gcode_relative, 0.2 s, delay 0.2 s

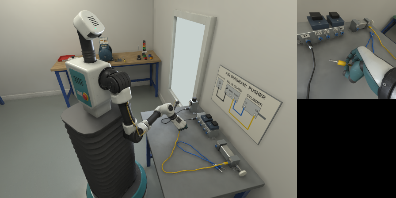R 404 -391 42, 36 5 -93, -6 -100 -8, 0, tips 16 36 106, 19 54 108, 7 45 62, -10 43 56, -22 42 51. Base. Camera -447 -729 892, 66 51 -55, 61 -79 -1

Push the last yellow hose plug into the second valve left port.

G91 G1 X-1.3 Y-9.1 Z0.5 A2.1 B1.1 C-7.2 S0.0
M100 (thumb) -0.2 0.2 -1.0
